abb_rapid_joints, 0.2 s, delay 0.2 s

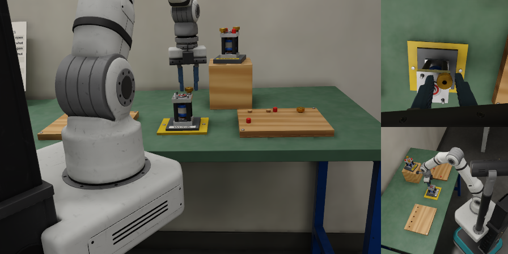R joints -21 27 107 0 45 -22, 534 184 124, 1 1 -100, 68 -74 0, 33. Torso joints 522. Base. Camera -334 -542 383, 72 61 -33, 63 -78 -4
MoveAbsJ [-21.1,27.3,107.4,0.4,44.7,-21.8], vmax, fine, tool0;
g_MoveTo 32.5;
Set_torso [522.5];
Set_base [0.0,0.0,0.0];

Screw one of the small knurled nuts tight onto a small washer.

MoveAbsJ [-21.0,27.4,107.3,0.6,44.7,-28.8], vmax, fine, tool0;
Set_base [0.1,0.0,0.0];
